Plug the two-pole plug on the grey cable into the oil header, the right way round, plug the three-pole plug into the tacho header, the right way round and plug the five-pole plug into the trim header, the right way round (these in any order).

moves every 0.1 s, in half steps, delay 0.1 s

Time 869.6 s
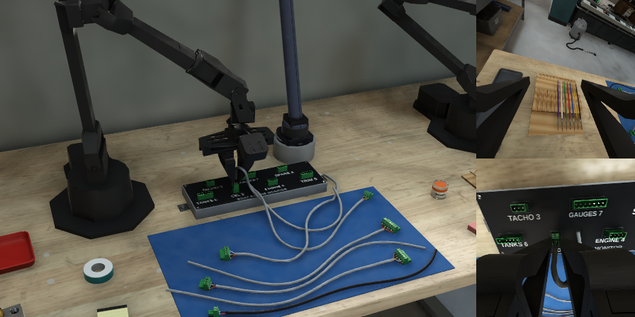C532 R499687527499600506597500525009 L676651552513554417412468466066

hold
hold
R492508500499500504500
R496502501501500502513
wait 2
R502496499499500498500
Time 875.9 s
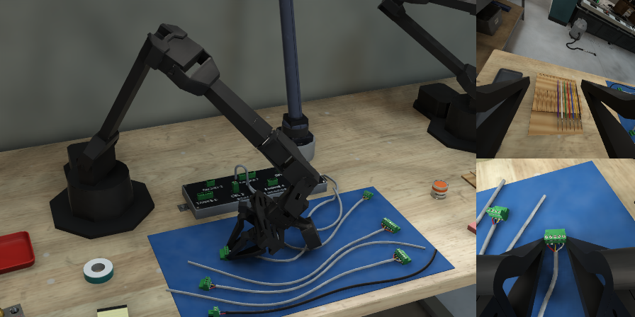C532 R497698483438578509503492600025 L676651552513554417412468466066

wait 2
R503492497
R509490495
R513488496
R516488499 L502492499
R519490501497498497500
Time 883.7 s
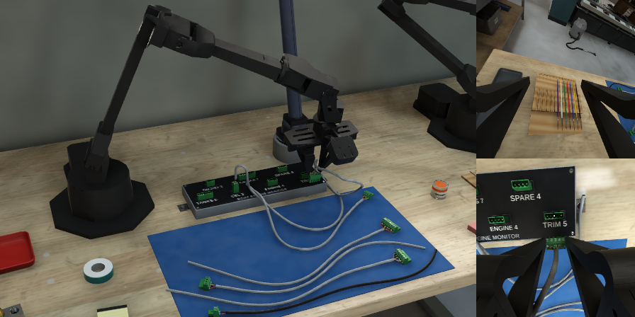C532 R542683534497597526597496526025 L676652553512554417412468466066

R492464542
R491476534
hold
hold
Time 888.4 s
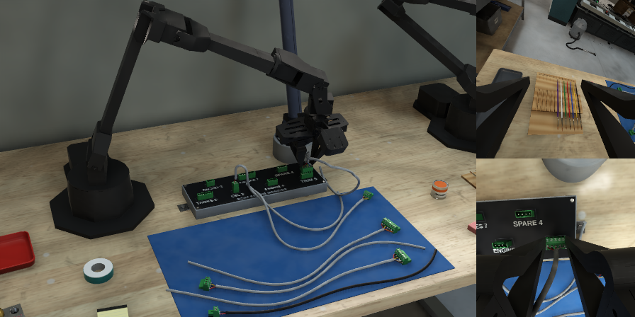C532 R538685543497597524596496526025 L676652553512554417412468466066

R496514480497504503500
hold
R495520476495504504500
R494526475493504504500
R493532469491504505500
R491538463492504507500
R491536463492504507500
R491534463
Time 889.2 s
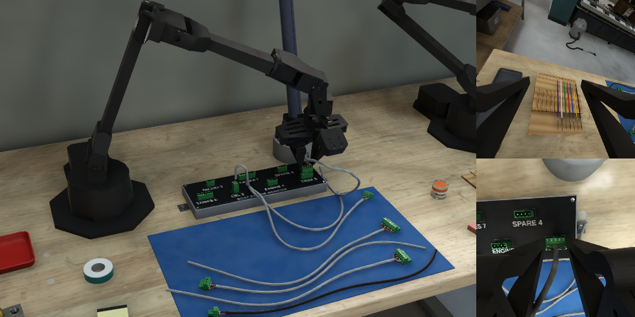C532 R538686543497597523596496526025 L676652553512554417412468466066

hold
hold
hold
R498514478495504504500
R501500489498502501510
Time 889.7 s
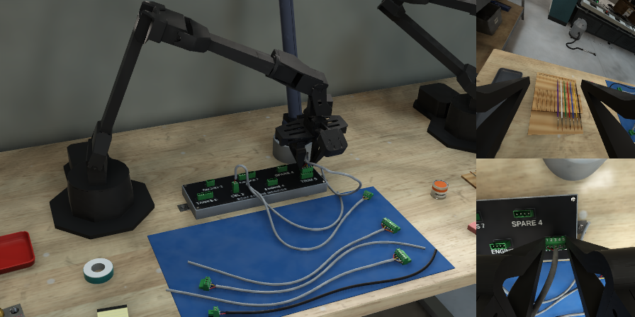C532 R538686543497597523596496526025 L676652553512554417412468466066

R502496491498502499506
R503492495499502498500
hold
R504486501
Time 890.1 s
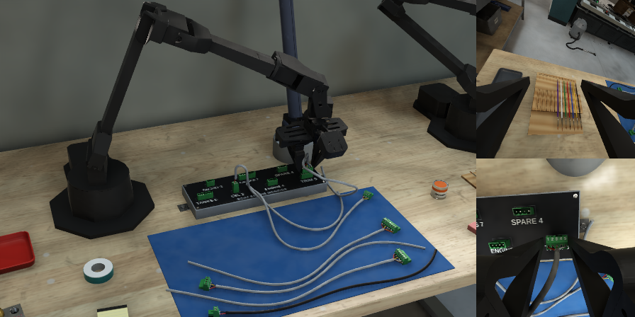C532 R538687542496598522597498526031 L676652553512554417412468466066

R508474506501498498500
R510462512
R514450511
R514446511502498493500
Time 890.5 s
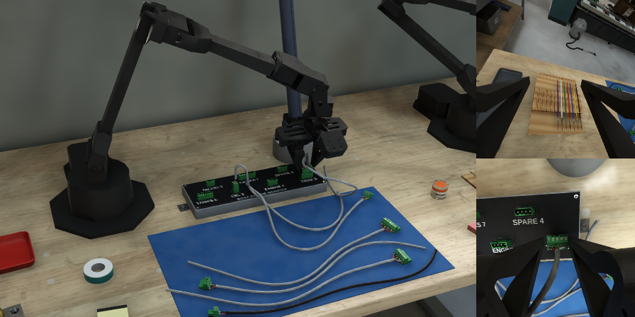C532 R538686542495597522596499526031 L676652553512554417412468466066

R515452508502498491500
hold
hold
R512464505501500489489
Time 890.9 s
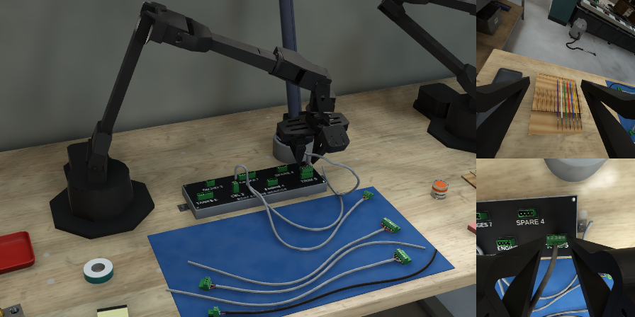C532 R538684542494597522596500527031 L676652553512554417412468466066

hold
hold
hold
hold
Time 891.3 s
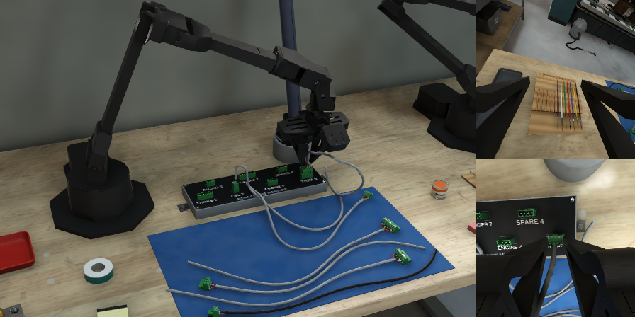C532 R538683542494597522596499527020 L676652553512554417412468466066

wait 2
R508472506502498491500
R505480509
R500492508501498496500
R496504507500498500500
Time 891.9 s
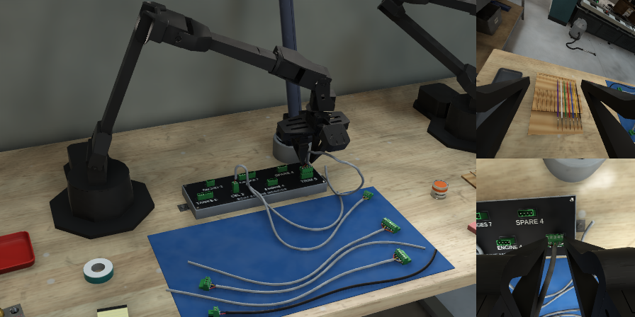C532 R538683543495597522596499527020 L676652553512554417412468466066

R491516505499498502500
R489526503499496504500
R487530500497496505500
R482536497496496507500
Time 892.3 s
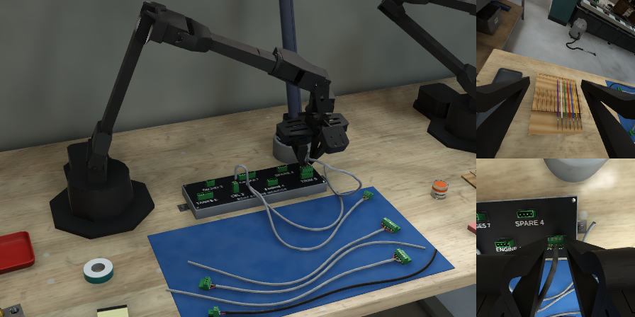C532 R538685543495597522596499527020 L676652553512554417412468466066

R482544495495498510500
R479548494495498512500
R479550494
hold
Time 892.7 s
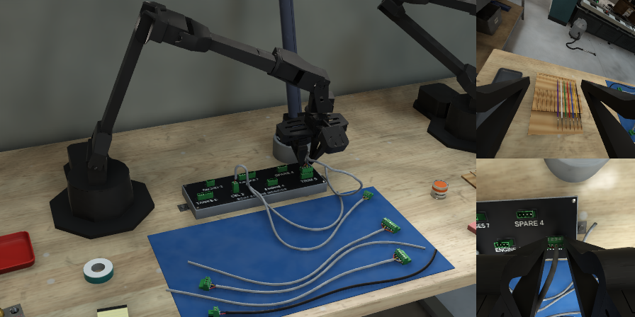C532 R538685543495598522596499528020 L676652553512554417412468466066

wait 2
R494504495499498502500
R510472497500498494500
R513456494500500492500
R513442494
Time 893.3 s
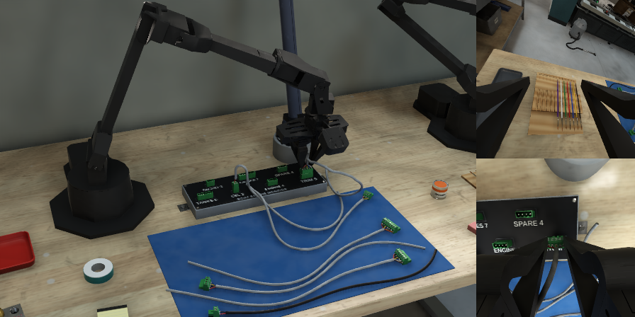C532 R538686543495598521596499528020 L676652553512554417412468466066

R513422494
R511404495503504489522
R517402495511512488500
R527410494521524487500
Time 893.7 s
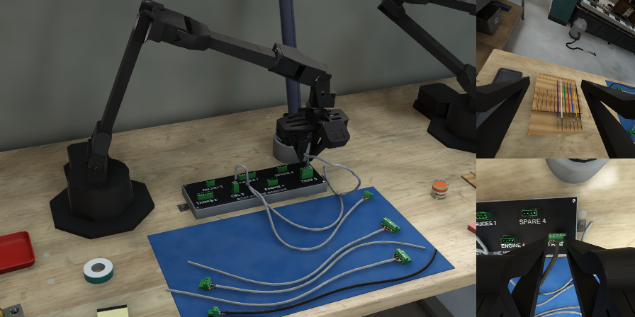C532 R538681543494598521596500528025 L676652553512554417412468466066

R542430487528536488500
R554448478530542487500
R562462471530544487500
R567472465528542488500
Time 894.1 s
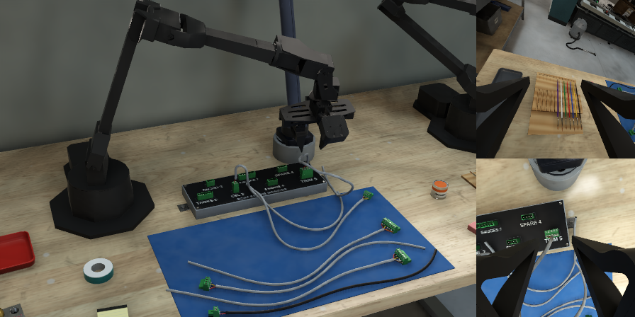C532 R541673541499594533599496513042 L676652553512554417412468466066

R570486462526544490500
R571494460527544492500
R573500459527544492500
R575506457527544492500
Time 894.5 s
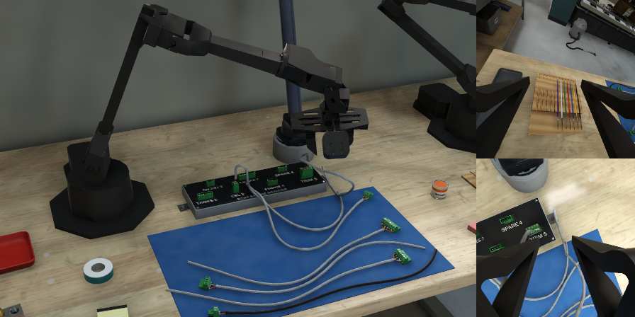C532 R550673536511589545599493489042 L676652553512554417412468466066

R573510457524546491500
R571512458524546491500
R562518463523548493500
R552524466524548497500
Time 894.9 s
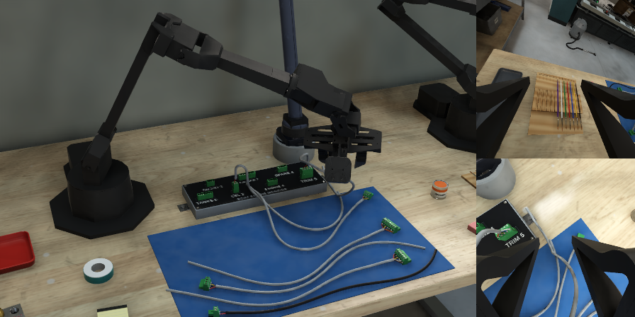C532 R560677530524582552594495465042 L676652553512554417412468466066

R543526468523548499500
R536528473523546499500
R531522478520544498500
R525514484518540499500
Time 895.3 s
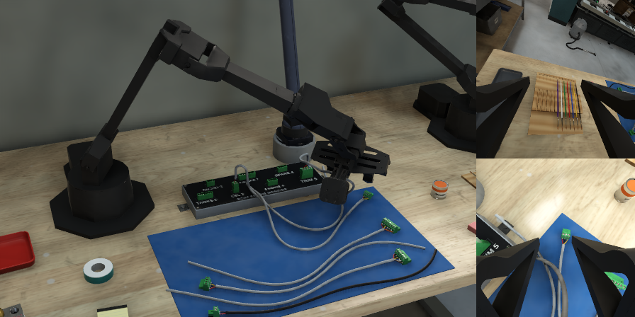C532 R567683526537575554582500443042 L676652553512554417412468466066

R519500494514532498500
R513486502511522495500
R509480503507514494500
hold
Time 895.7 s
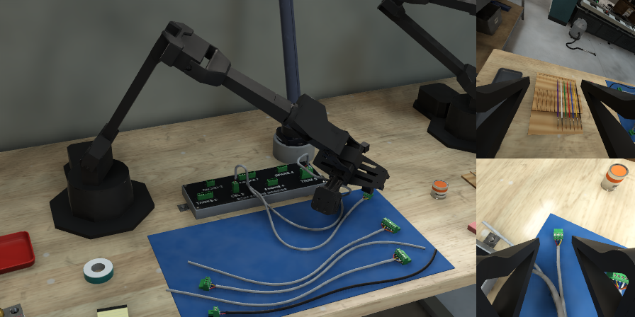C532 R569686524547571552571506429042 L676652553512554417412468466066

hold
hold
hold
R513476509500500494492
R522484510500502494500
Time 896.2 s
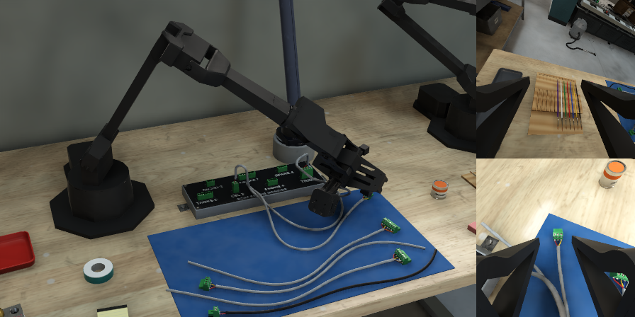C532 R570687524548571552568507427042 L676652553513554417412468466066

R526492511
R529500512501502496500
R520506511499502498500
R511510507
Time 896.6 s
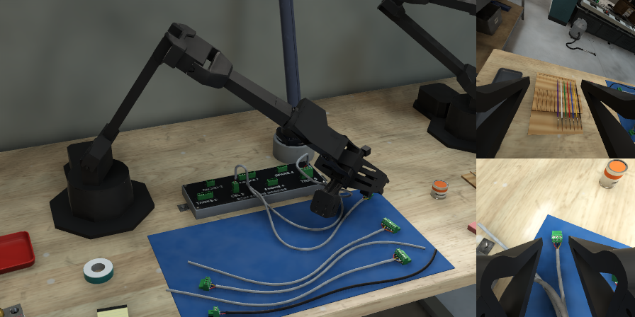C532 R571689525549571552568507427034 L676652553513554417412468466066

R506510507
R506508505
R502506506
hold
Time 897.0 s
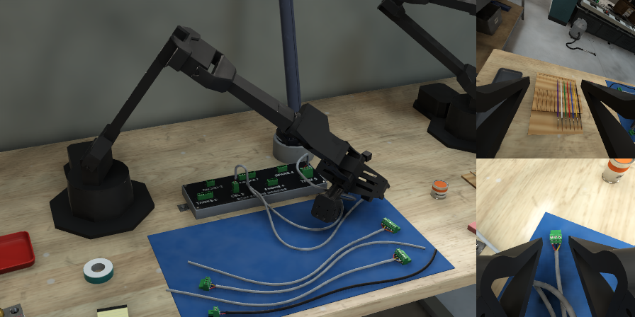C532 R572692525549571551567507426034 L676652553513554417412468466066

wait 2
R504490505
hold
R504490505499498498467
hold
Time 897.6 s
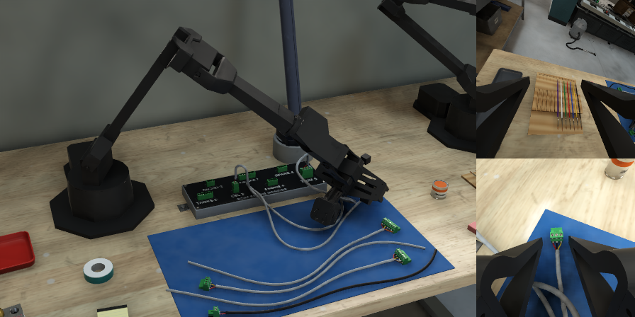C532 R572694525549571551567507426034 L676652553513554417412468466066

hold
hold
L503490497
hold
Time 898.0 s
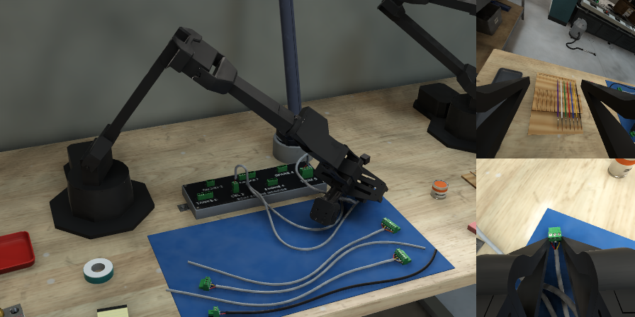C532 R571694526548571552568508427014 L676652553513554417412468466066

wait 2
R521470492497496497500
R532452480493488496500
R540422459484478496500
R539398436478472496500
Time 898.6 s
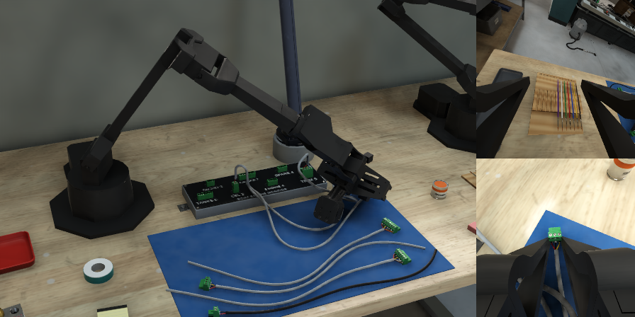C532 R573692525545572552570507429014 L676652553513554417412468466066

R523376416473468493500
R499364406469464493500
R469370405467464493500
R443378408465462494500
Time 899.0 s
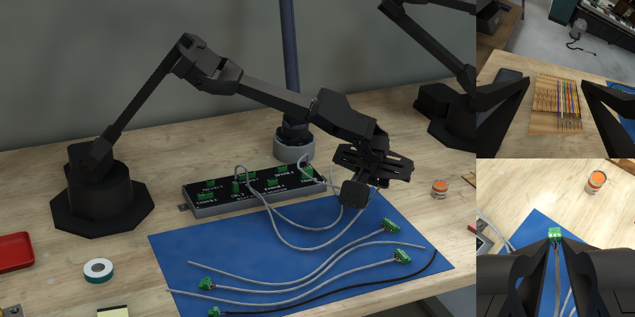C532 R575678514535579550582499443014 L676652553513554417412468466066

R415390419465464494500
R391406428467464493500
R374430442465466496500
R365458455465468496500
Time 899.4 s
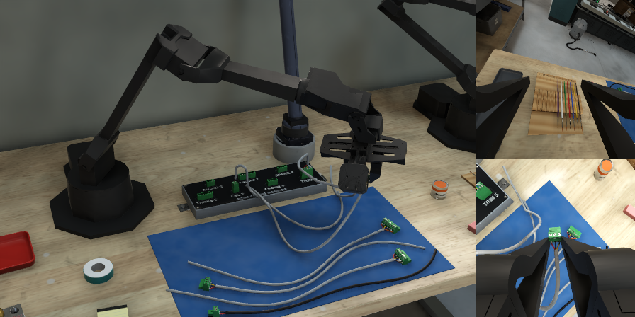C532 R561667502525587542592491463014 L676652553513554417412468466066

R361480467465470496500
R360496477466470498500
R360512492466468498500
R362524506465468500500
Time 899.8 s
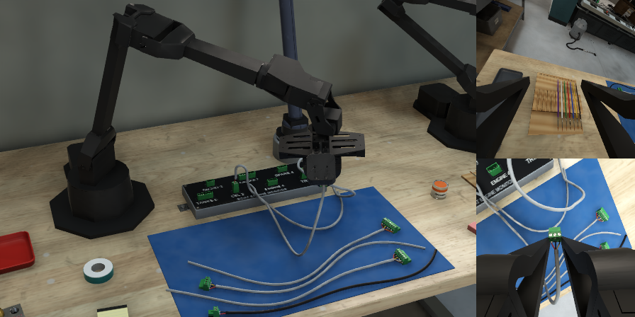C532 R539668498517594530598488482014 L676652553513554417412468466066

R361532518465468500500
R365538532465466500500
R369542543467466502500
R375544550467468502500
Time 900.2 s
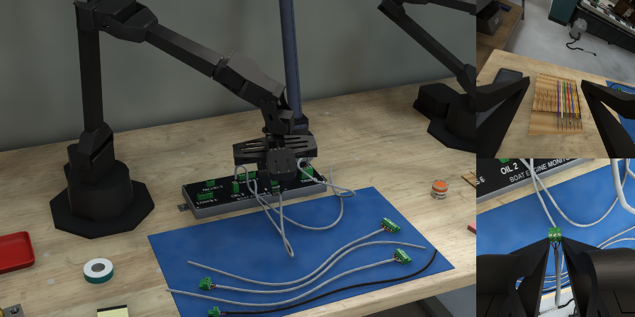C532 R517675500511598515599489501014 L676652553513554417412468466066

R386544553470470503500
R403540552473472502500
R427532543479478500500
R449522532484482501500
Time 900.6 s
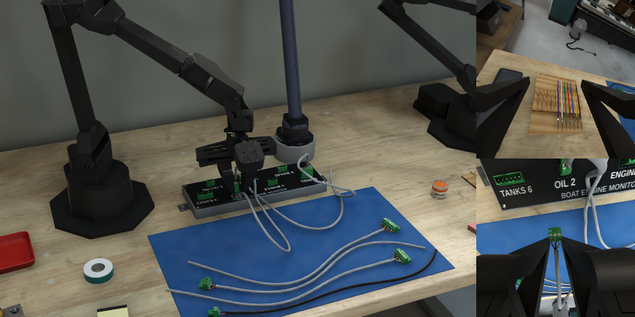C532 R499683508506600501598494518014 L676652553513554417412468466066

R472512519
hold
hold
hold
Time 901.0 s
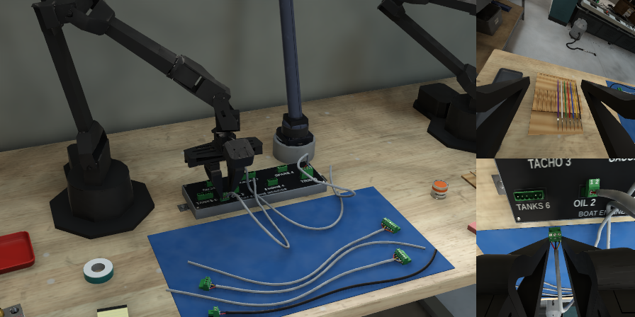C532 R494686511505600496597496524014 L676652553513554417412468466066

R501508496498500499508
R499524490498498501500
R500534485
R499536484498500501500
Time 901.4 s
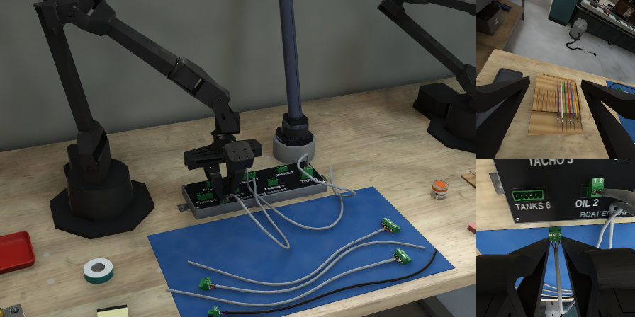C532 R494688511504600496597497525015 L676652553513554417412468466066

R501528489
R500520500
R498508507
R498496513
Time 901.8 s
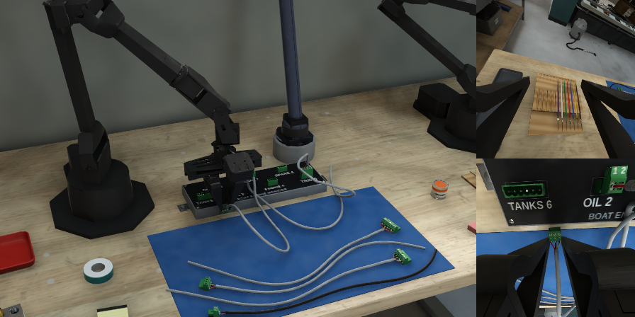C532 R494693510504600495597497524015 L676652553513554417412468466066

R503488518503498497500
R508482521507496496500
R508482519512498498500
R508484519520500503508
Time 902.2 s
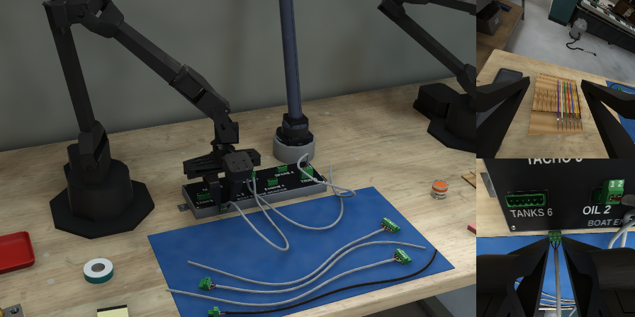C532 R493693512503600497597498525015 L676652553513554417412468466066

R509484522526500505500
R509486522533500507500
R509486522535500506500
R509488522535502506500
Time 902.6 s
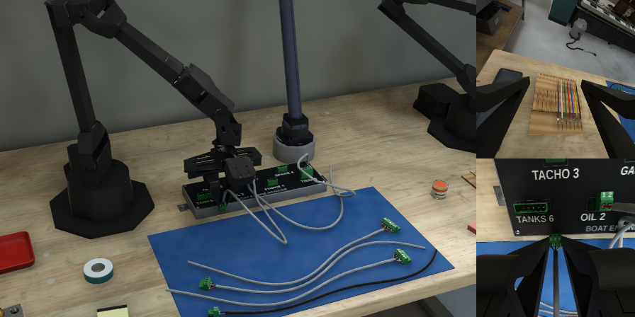C532 R493692514500600510597498526015 L676652553513554417412468466066

R508488519526502503500
hold
R507492510508500500500
hold
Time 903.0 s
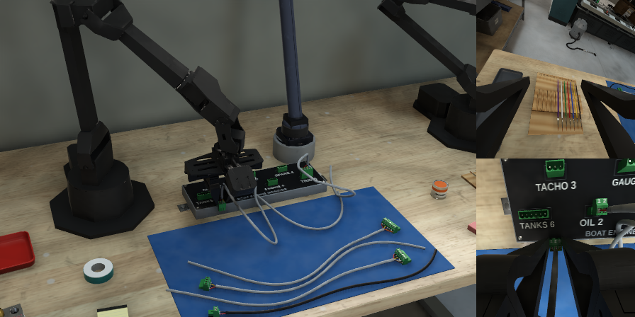C532 R493691516497598522597497524015 L676652553513554417412468466066

hold
hold
hold
R506476505499500496490
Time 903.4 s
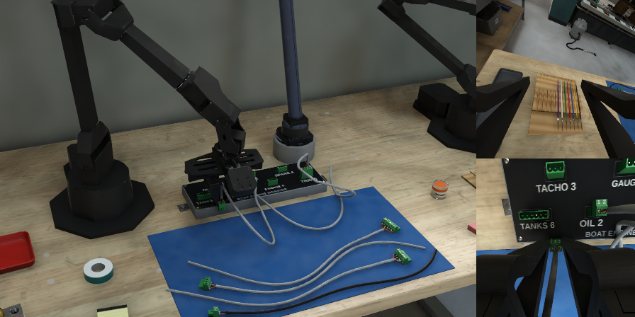C532 R493691516497597523597497525015 L676652553513554417412468466066

R504458505496500495500
R495448525497500497500
R488448550499498496500
R484456565
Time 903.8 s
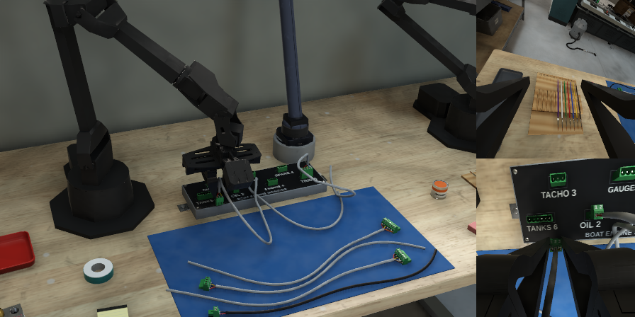C532 R492687517496597522597499523014 L676652553513554417412468466066

R480464573501496498500
R478476573501498498500
R483484568
R487490554
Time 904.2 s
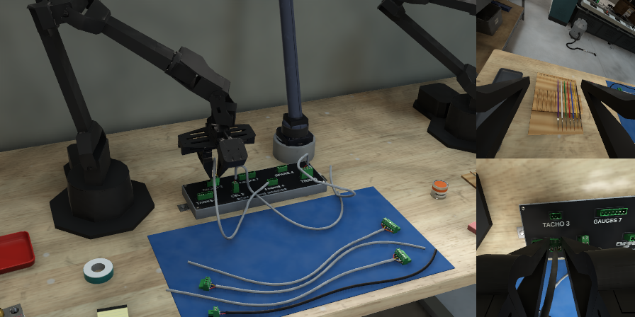C532 R489682528496597522597498524014 L676652553513554417412468466066

R491496538
R494498523
hold
hold
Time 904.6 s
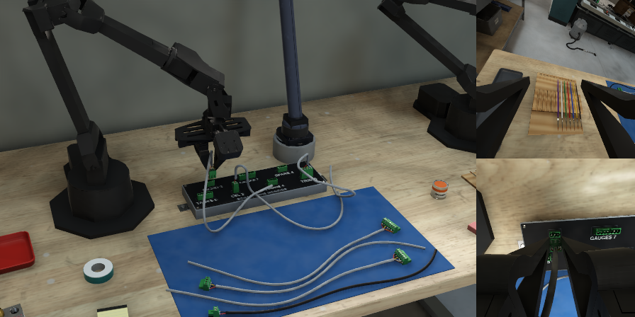C532 R487683534496597522597498525014 L676652553513554417412468466066

hold
R508490506498500494500
R511486509496500493500
R506492513
R500496513497498497500
